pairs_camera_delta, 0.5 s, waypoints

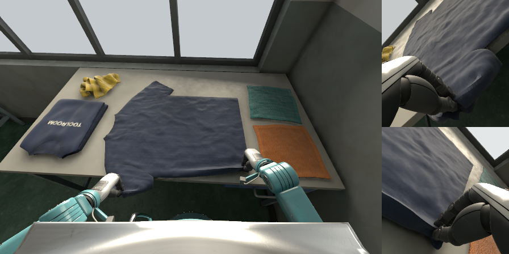R 228 162 617, 0 57 82, 4 -82 57, 0, tips 15 37 126, 22 52 126, 5 52 126. L -271 240 558, 0 58 82, -6 82 -58, 0, tips 15 -40 126, 22 -52 126, 5 -51 126. Base. Head 0 55. Camera 1383, 0 -57 -82

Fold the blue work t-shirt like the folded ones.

R: position x=-2 y=+43 z=-31 rotation rx=-0.1 ry=+0.0 rz=+0.0 thumb thumb_x=+4 thumb_y=+35 thumb_z=-16 index index_x=-4 index_y=-23 index_z=-11 middle middle_x=+0 middle_y=-11 middle_z=-6 | L: position x=-3 y=+42 z=-31 rotation rx=-0.1 ry=+0.0 rz=+0.0 thumb thumb_x=+4 thumb_y=-34 thumb_z=-16 index index_x=-3 index_y=+23 index_z=-11 middle middle_x=+0 middle_y=+11 middle_z=-6 | base forward=+0 left=+0 turn_left=+0.0 | head pan=+0.1 tilt=-0.1
